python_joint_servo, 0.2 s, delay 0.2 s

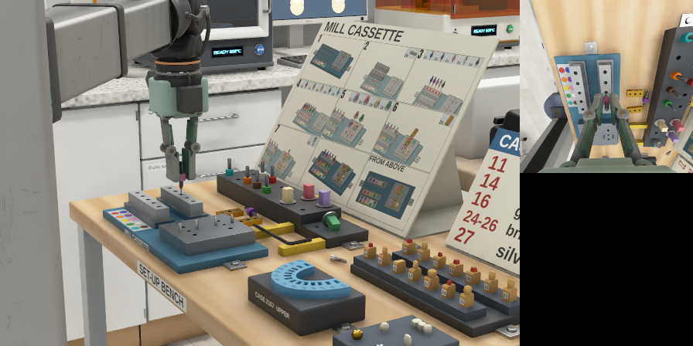R joints 45 93 152 143 0 -93 -45, 580 -535 76, 0 0 -100, -1 -100 0, 12. Torso joints 625. Camera -529 -24 390, 84 -49 -25, -50 -86 -1
arm.servo_j([0.790, 1.621, 0.152, 0.143, -0.002, -1.624, -0.780])
arm.gripper.move(0.012)
torso.move(0.625)

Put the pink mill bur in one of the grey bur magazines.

arm.servo_j([0.789, 1.592, 0.152, 0.143, -0.002, -1.595, -0.780])
arm.gripper.move(0.008)
